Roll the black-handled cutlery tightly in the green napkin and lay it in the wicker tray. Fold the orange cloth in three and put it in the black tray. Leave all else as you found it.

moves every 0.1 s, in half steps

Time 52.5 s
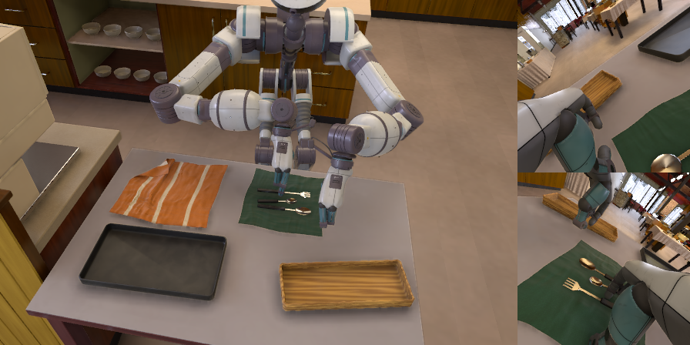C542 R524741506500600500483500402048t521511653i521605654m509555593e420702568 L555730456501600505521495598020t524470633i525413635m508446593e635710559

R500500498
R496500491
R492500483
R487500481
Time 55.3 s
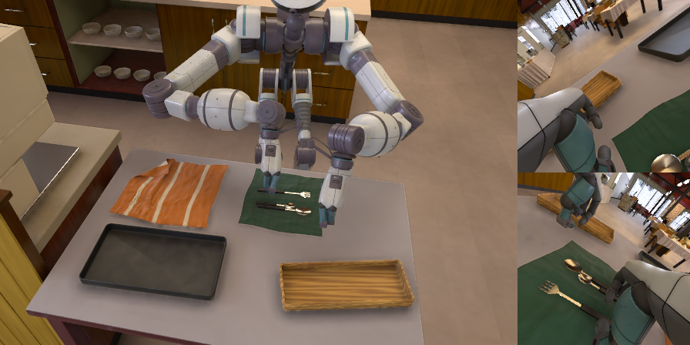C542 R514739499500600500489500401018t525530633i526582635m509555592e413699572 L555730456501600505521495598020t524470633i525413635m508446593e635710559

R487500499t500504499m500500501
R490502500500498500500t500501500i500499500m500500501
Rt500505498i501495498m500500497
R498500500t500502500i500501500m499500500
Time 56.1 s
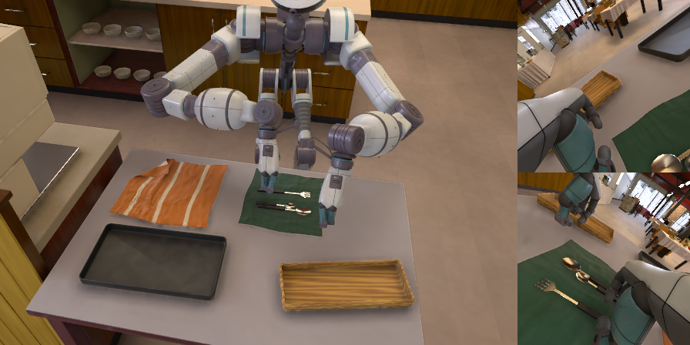C542 R513739499500600500490500400015t524534633i526583635m509554593e411699574 L555730456501600505521495598020t524470633i525413635m508446593e635710559

R520516497
R526526498
R526530498
R518526500
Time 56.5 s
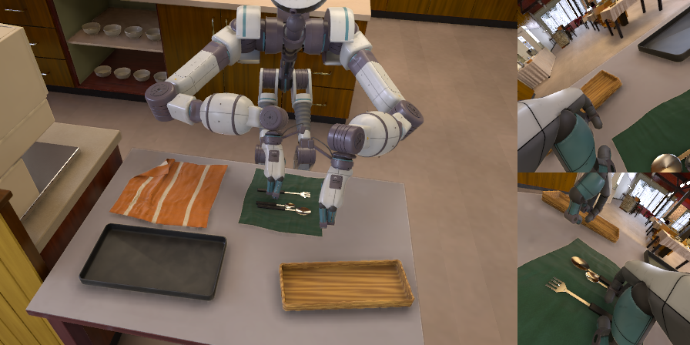C542 R518745499500600500490500400015t524534633i526583635m509554593e415702571 L555730456501600505521495598020t524470633i525413635m508446593e635710559

R508518500
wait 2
R500500500
hold
Rt500501500i500499500
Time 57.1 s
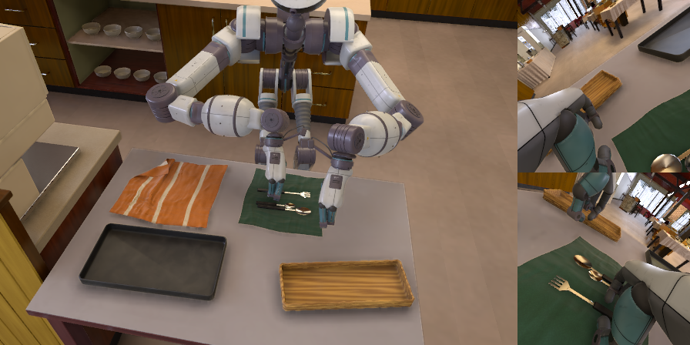C542 R519746498500600500490500400015t524534633i526583635m509554593e415703571 L555730456501600505521495598020t524470633i525413635m508446593e635710559

Rt499505500i500496500
hold
Rt500504500i501496500
Ri500496500
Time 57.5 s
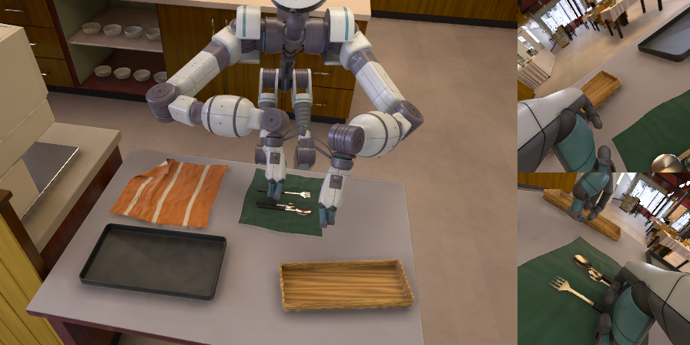C542 R519746499500600500490500400008t524538633i526579635m509554593e415703571 L555730456501600505521495598020t524470633i525413635m508446593e635710559

Ri500496500
Rt500501500i500496500
Rt500502500i501496500
Rt500503500i501496500
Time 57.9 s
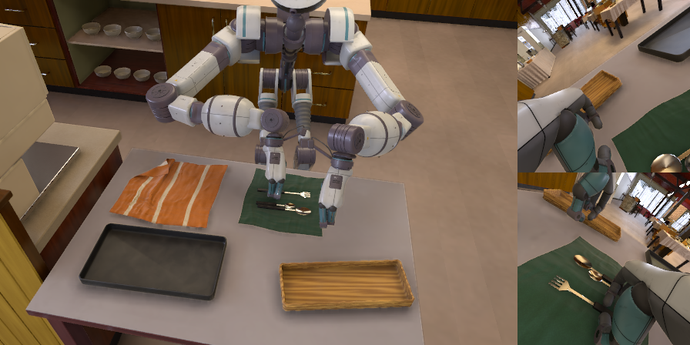C542 R519746499500600500490500400004t524540633i527574635m509554593e415703571 L555730456501600505521495598020t524470633i525413635m508446593e635710559

Rt500504500i500496500
Rt500504500i500496500
Rt500500499i500499499
Rt501504497i501496497m500500497
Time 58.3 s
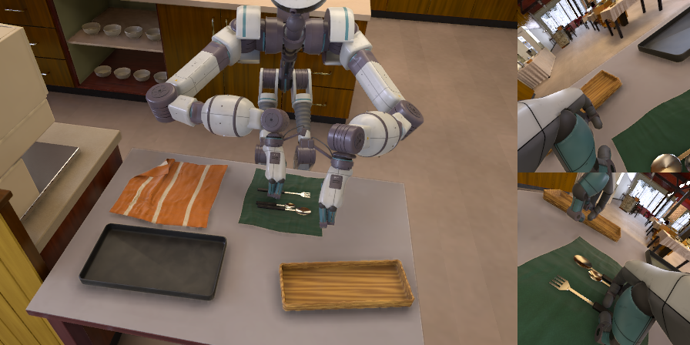C542 R519746499500600500490500400001t524542633i527571635m509554593e415703571 L555730456501600505521495598020t524470633i525413635m508446593e635710559

Rt501508495i502492495m500499496
Rt501510496i501491496
Rt501510496i502490496m500500496
Rm500500496
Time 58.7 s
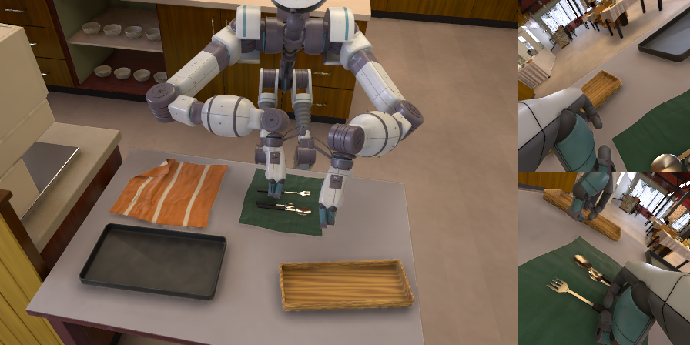C542 R519746499500600500490500400000t524542633i527571635m509554588e415703571 L555730456501600505521495598020t524470633i525413635m508446593e635710559

Rt502511496m500500496
Ri501490495m500500496
hold
Rm500500496
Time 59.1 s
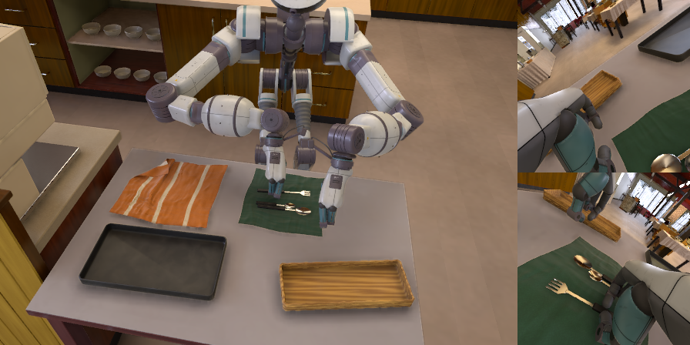C542 R519746499500600500490500400000t524543633i527571636m509554583e415703571 L555730456501600505521495598020t524470633i525413635m508446593e635710559

hold
Rm500501497
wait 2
Rm500501498
R500500500
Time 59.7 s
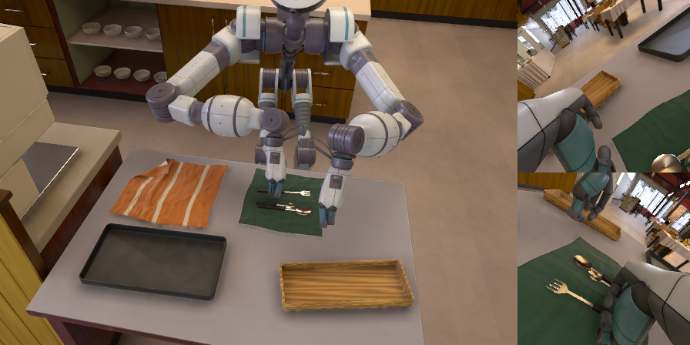C542 R519746499500600500490500400000t524543633i527571636m509555579e415703571 L555730456501600505521495598020t524470633i525413635m508446593e635710559

R500492500
R500484498
R500472490
R499466480
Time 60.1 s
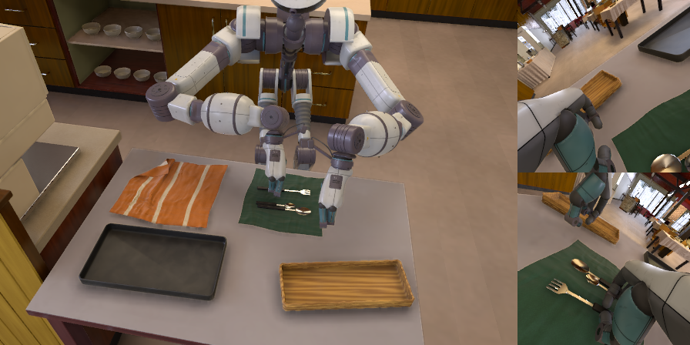C542 R518742497500600500490500400000t524543633i527571636m509556578e416701571 L555730456501600505521495598020t524470633i525413635m508446593e635710559

R497470464500502500500
R496482450500504500500
R498494441500504500500
R498500441500506500500
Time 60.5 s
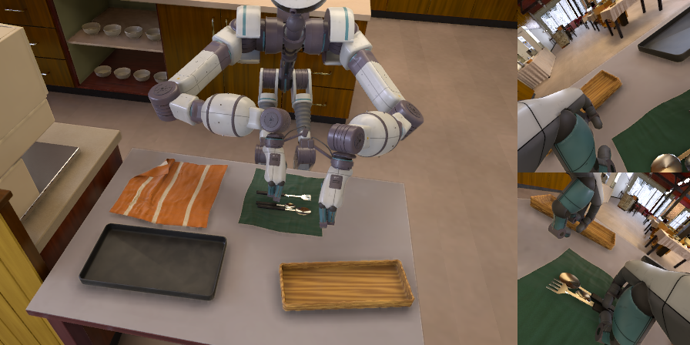C542 R518739486500600501488501401000t524543633i527571636m509556578e419699567 L555730456501600505521495598020t524470633i525413635m508446593e635710559

R499502453
R498502467498504499500
R498502484
hold
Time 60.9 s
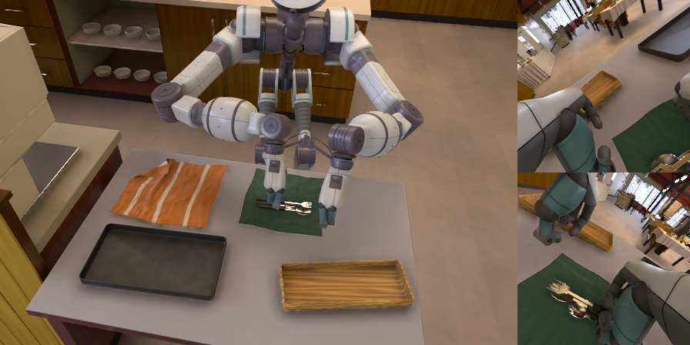C542 R518739480500600500485500401000t524543633i527571636m509556578e422699565 L555730456501600505521495598020t524470633i525413635m508446593e635710559

hold
hold
R500504500500502500500
R500510498500506500500
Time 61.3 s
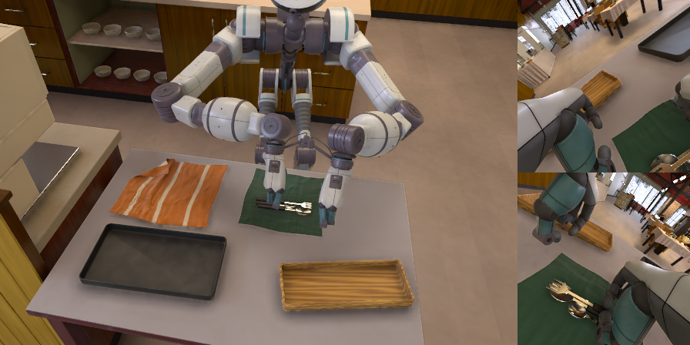C542 R517740480500600500484500401000t524543633i527571636m509556578e422699565 L555730456501600505521495598020t524470633i525413635m508446593e635710559

R498518499500508500500
R498520499500506500500
R500518500500504500500
R500512500
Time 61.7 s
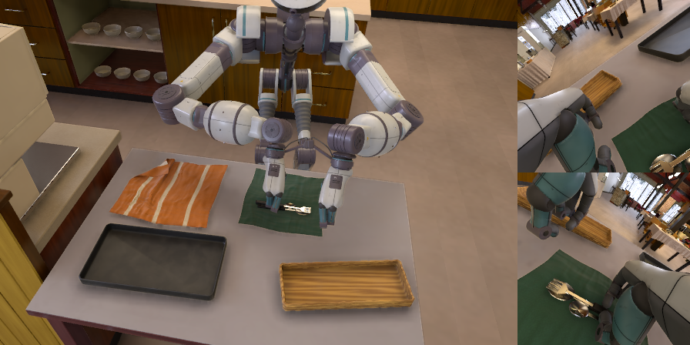C542 R517744480501600500480500402000t524543633i527571636m509556578e423701565 L555730456501600505521495598020t524470633i525413635m508446593e635710559

hold
hold
hold
Rt501505498i501494497 L500498500
R500498500t499500500i500499500
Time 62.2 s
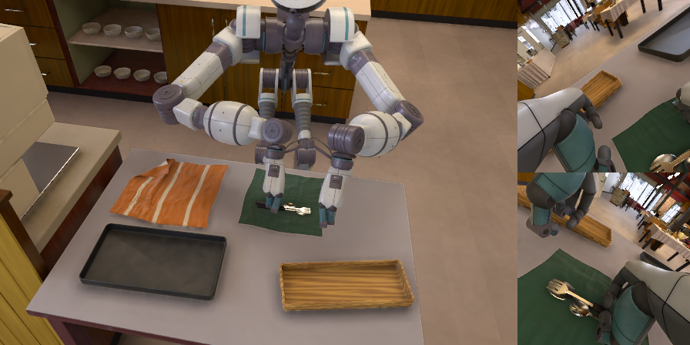C542 R517744480500600500480500402000t524543633i527571636m509556578e423701565 L555730456501600505521495598020t524470633i525413635m508446593e635709559

Rt500499500i500501500
Rt500499500
Rt501498500i500502500
R500498500t500498500
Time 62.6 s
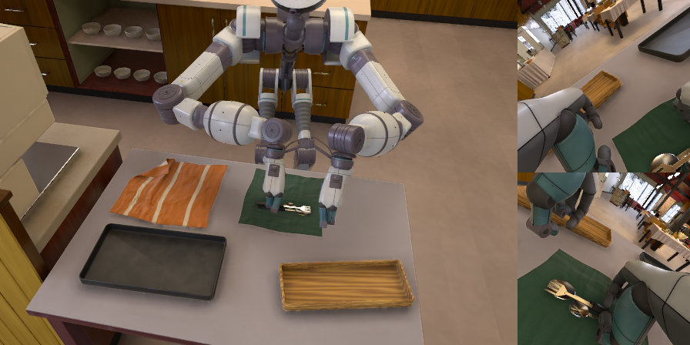C542 R517744480500600500480500402002t524541633i527572636m509556578e423701565 L555730456501600505521495598020t524470633i525413635m508446593e635709559

R500492500t500495500i499506500m500499503
R498482499t500492500i499509499m500499508
R489466497t500490500i498511499m500498509
R475454492t500492501i499509500m500499509 L500502500
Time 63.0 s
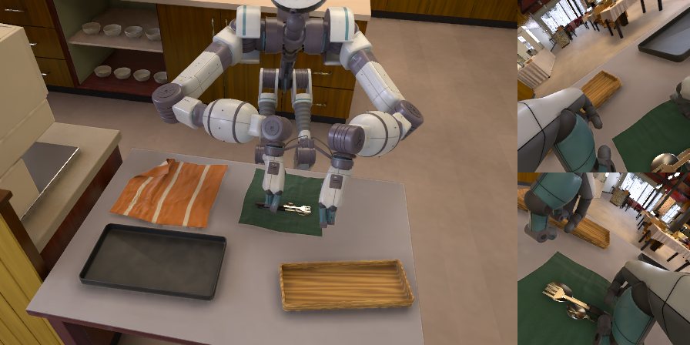C542 R516740480500600500480500402013t524534633i526581635m509554585e423699565 L555730456501600505521495598020t524470633i525413635m508446593e635709559

R446452482502500500500t500497500m500500507
R420458475504500501500
R399470467506502499500
R396482464506502499500m500500501
